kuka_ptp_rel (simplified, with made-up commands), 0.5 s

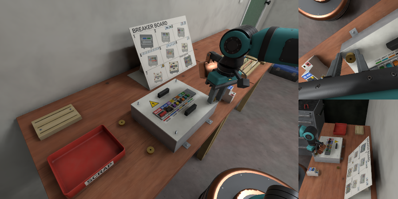R joints 21 -19 118 0 80 19, 438 -147 83, 0 0 -100, 65 76 0, 32. Base. Camera 488 373 460, 31 -69 -66, -90 -43 3

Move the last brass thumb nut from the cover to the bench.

PTP_REL {A1 -0.16, A2 0.74, A3 -0.54, A4 -0.01, A5 -0.18, A6 0.17}
GRIP(32.1)
SET_base({forward -0.4, left 0.0, turn_left -0.05})
